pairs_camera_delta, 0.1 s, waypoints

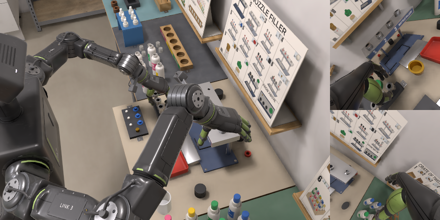R 152 72 949, 5 67 74, 96 -23 15, 96, tips 15 -12 123, 21 106 124, 4 106 125, -13 107 122, -28 104 102. L -21 -30 1437, 5 67 74, -100 4 3, 38, tips 15 -20 125, 24 -74 126, 6 -73 125, -10 -40 66, -22 -39 60. Base. Camera 1151, -5 -67 -74

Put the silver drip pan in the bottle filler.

R: position x=+0 y=+0 z=+0 rotation rx=+0.0 ry=+0.0 rz=+0.0 | L: position x=+2 y=+1 z=+6 rotation rx=+0.7 ry=+0.0 rz=+0.0 grip=-1 thumb thumb_x=+0 thumb_y=+0 thumb_z=+0 index index_x=+0 index_y=+0 index_z=-1 middle middle_x=+0 middle_y=+0 middle_z=+0 ring ring_x=+0 ring_y=-1 ring_z=-1 little little_x=+0 little_y=+0 little_z=+0 | base forward=+0 left=+1 turn_left=+0.0
